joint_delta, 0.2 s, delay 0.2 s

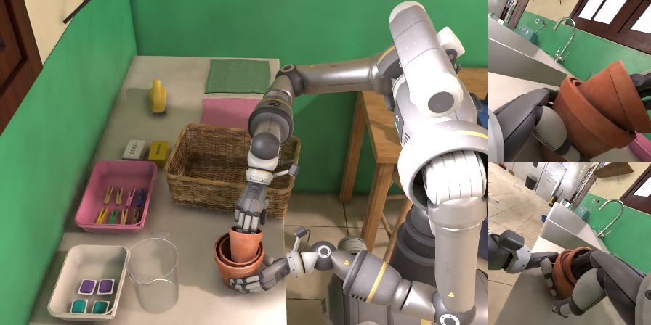R joints 83 25 -85 108 -114 48 -164, 500 109 117, -5 15 -99, 36 93 12, 54, tips 13 7 105, 17 75 105, 3 73 105, -10 72 102, -22 75 91. L joints -2 18 -21 118 -60 -44 153, 537 172 51, 90 -38 -21, -40 -92 -1, 81, tips 9 15 101, 19 -92 101, 4 -87 106, -10 -85 102, -23 -84 88. Torso joints 229. Camera 506 969 1077, 2 -76 -65, -100 -4 0

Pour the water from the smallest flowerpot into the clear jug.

R501491497490503505498480t500505500i500493500m500500500r500497500l499496500 L502504503502512497495496t502467504i499519505m499513500r500505501l500499499
